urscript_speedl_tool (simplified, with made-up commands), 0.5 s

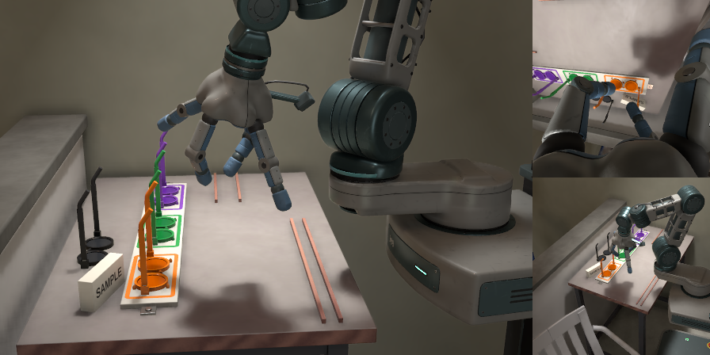R -72 305 979, -24 95 18, -63 -1 -77, 33, tips 0 -26 157, 124 0 138, 0 26 157, -124 0 138. Base. Camera 494, 0 31 95, 100 0 0

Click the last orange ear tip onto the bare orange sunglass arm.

speedl(in_tool([-0.003, -0.034, -0.011, 0.00, 0.05, 0.01]), a=5)
rq_move(202)
set_thumb([0.000, 0.000, 0.000])
set_index([0.000, 0.000, 0.000])
set_middle([0.000, 0.000, 0.000])
set_ring([0.000, 0.000, 0.000])
set_base([0.000, 0.000, 0.000])
